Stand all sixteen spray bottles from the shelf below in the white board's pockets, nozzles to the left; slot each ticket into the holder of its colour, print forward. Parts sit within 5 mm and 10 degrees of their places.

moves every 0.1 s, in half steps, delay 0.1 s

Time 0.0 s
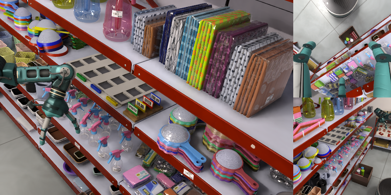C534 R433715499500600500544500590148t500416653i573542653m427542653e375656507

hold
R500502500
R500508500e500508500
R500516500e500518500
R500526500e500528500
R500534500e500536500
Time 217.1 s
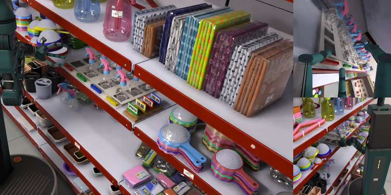C534 R404719655596518519526453416087t500459653i563537652m465520653e360742579

R441544474498460499500
R455554483496460500500
R475564492495462502500
R488574497494462504500
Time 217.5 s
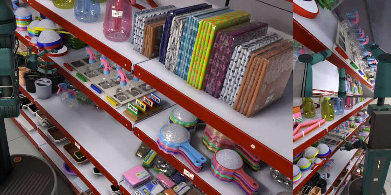C534 R394729652587519545548451427087t500459653i563537652m465520653e365740556

R495580496491460505500
R494582495491460505500
R490584493491462505500
R487586494492464503500
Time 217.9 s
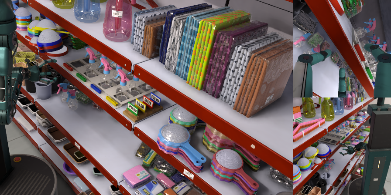C534 R392746652571525566567449447087t500459653i563537652m465520653e359735539

R488586497495468502500
R490584502496470500500
R497582510496472500500
R507582519496470503500
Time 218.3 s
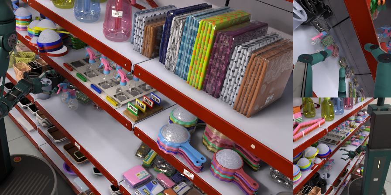C534 R390764652556528578577447464087t500459653i563537652m465520653e347734539

R522586528498468504500
R536588535501464503500
R552588536504460502500
R560584531505460503500
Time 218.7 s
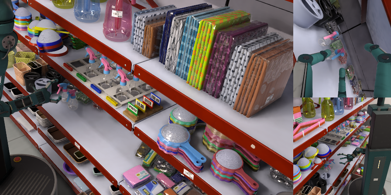C534 R396783659535528590584449483087t500459653i563537652m465520653e346740559

R559576524505462503500
R551564518505468504500
R539548512503476504500
R525534508501484503500
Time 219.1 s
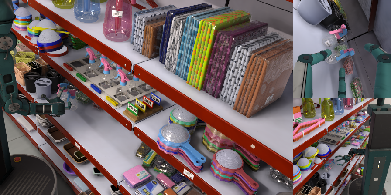C534 R407796663513524596587451501087t500459653i563537652m465520653e366742576

R512520503
R502508501498496499500
hold
hold
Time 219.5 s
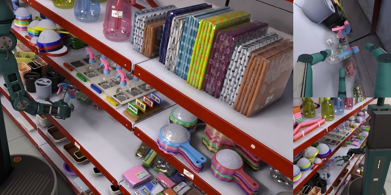C534 R408798663508524597587451505087t500459653i563537652m465520653e370741579

R507500521
R515500543
R522500560
R523502562
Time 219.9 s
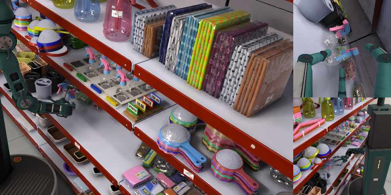C534 R411798671508524597587451504087t500459653i563537652m465520653e376740584

R522500560
R518500551499498502500
R512500539
R509500527
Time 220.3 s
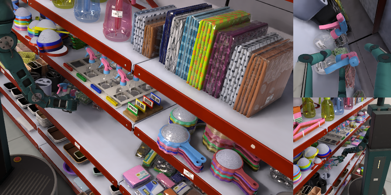C534 R415798682508524597587452505087t500459653i563537652m465520653e385736593

R505500513
hold
hold
hold
Rt500507501m503498501
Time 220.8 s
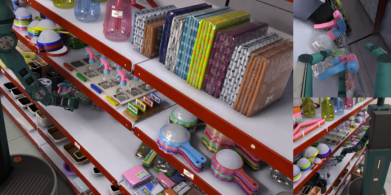C534 R415798683507524597588452505087t500459653i563537652m465520653e386736595

hold
Rt500507500m503498501
Rt500509499m504498501
Rt500509499m504497500
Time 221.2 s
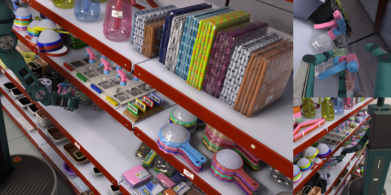C534 R415798683507524597588452505078t500467653i563537652m468518654e386736595

Rm505497500
Rm505497500
Rm505497500
Rm505497499
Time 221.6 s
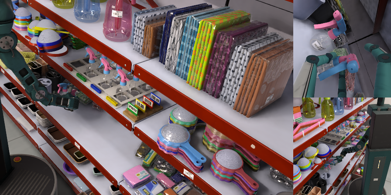C534 R415798683507524597588452505070t500474652i563537652m474515654e386736595

Rm506497499
Rt500501500m506496499
Rt500502500
Rt500503500m506496499
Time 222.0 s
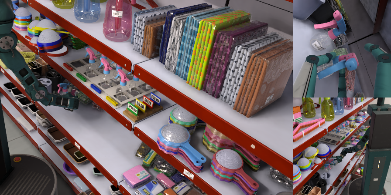C534 R415798683507524597588452505068t500473653i563537652m477513654e386736595

R495496497498504499500t500504499
R485490490498508499500t500505498
R469480481498514499500t500506497
R456468472500520500500
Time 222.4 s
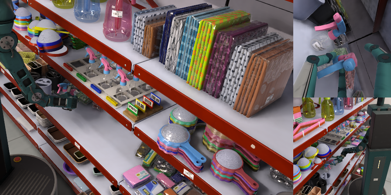C534 R413796682513526596588452501067t500474653i563537652m477513654e378739589

R445458462498526499500
R436446454496530498500
R428436447496534498500
R427430440499536497500
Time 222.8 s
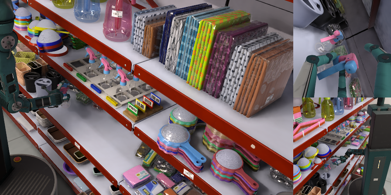C534 R400786672533529590586451485067t500475652i563537652m477513655e357742568

R433428437501534498500
R444430437501530498500
R454432443500528500500
R472430453502526501500
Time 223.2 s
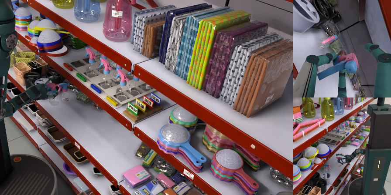C534 R388772659552529580580449467067t500475652i563537652m477513655e351737545

R486428464504524502500
R497422474502524501500
R503416484500528500500
R511410492500534500500
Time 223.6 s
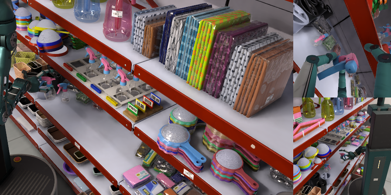C534 R387756653565529570573450453067t500475652i563537652m477513655e359735538

R513406500502540501500
R512410503503542499500
R508416506504542497500
R504422506502542496500
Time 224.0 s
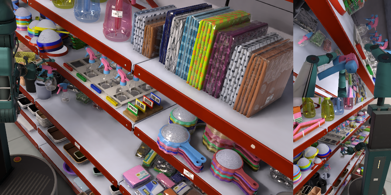C534 R389737652582528550557451434067t500475652i563537652m477513655e366740553

R501422507502542496500
R502418505501542498500
R505412504499542497500
R512402503498540499500
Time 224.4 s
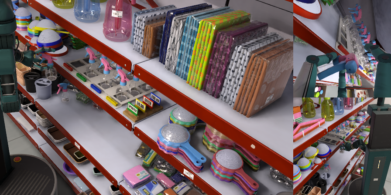C534 R390720653593526524535451420067t500475652i563537652m477513655e359742579

R522398506500540500500
R541406517500538500500
R558422532501536498500
R579446549503532495500
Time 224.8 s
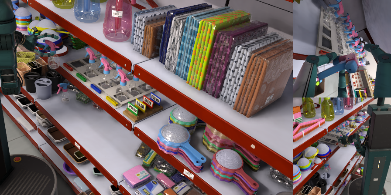C534 R398701655597526498512451414067t500475652i563537652m477513655e352734608

R589470559503530493500
R597490562503528495500
R598504565501526494500
R599510566502524496500
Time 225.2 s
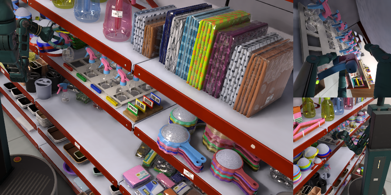C534 R417697667595522477490452413067t500475652i563537652m477513655e361727622

R598512565501522498500
R589512559502520501500
R578512551501516503500
R559512539503510504500
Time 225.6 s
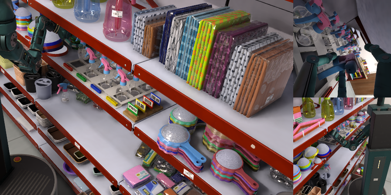C534 R436699678590522462476452416067t500475652i563537652m477513655e371717633

R542514527503506504500
R522512515
hold
R499502502
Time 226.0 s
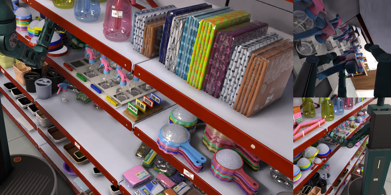C534 R441701682588524459474452416067t500475652i563537652m477513655e374714636

R500500500500500500500
R500500500
hold
hold
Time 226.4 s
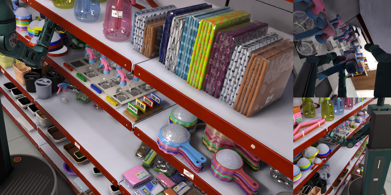C534 R441701682588524459474452416067t500475652i563537652m477513655e374714636

R498506499
R496514500499504502500
R496520500
R497522501499504502500
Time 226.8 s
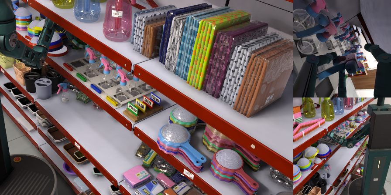C534 R441703682587524457473452417067t500475652i563537652m477513655e374714636

R500522500
R500516500
R501510498
R504506495
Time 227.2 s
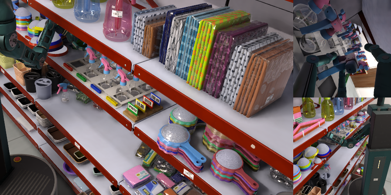C534 R441707682587524457472451417067t500475652i563537652m477513655e374715635

R506504496
hold
hold
Rt500497500m501499499
Rt500493500m495503500
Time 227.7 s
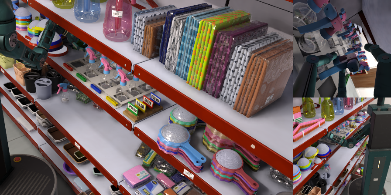C534 R441707682587524457472452417067t500474652i563537652m477513655e374715635

Rt500495499m496502499
Rt500495498m496502499
Rt500492500m495503500
Rt500491501m495503500
